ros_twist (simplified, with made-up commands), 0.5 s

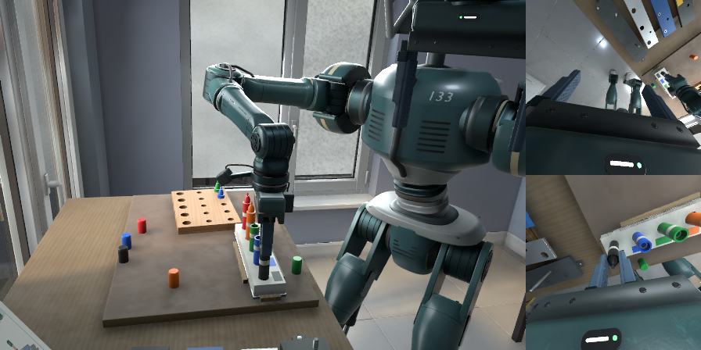R 444 -94 120, 1 0 -100, -66 -76 -1, 19. L 508 226 424, 0 0 -100, 0 -100 0, 110. Base. Camera 950 371 509, -68 -65 -34, -70 71 4

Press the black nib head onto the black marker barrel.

right_twist: {linear: {x: 0.001, y: -0.001, z: 0.001}, angular: {x: 0.01, y: 0.01, z: 0.00}}
right_gripper: {position: 0.035}
left_twist: {linear: {x: 0.000, y: 0.000, z: 0.000}, angular: {x: 0.00, y: 0.00, z: 0.00}}
left_gripper: {position: 0.110}
cmd_vel: {linear: {x: 0.000, y: 0.000}, angular: {z: 0.000}}
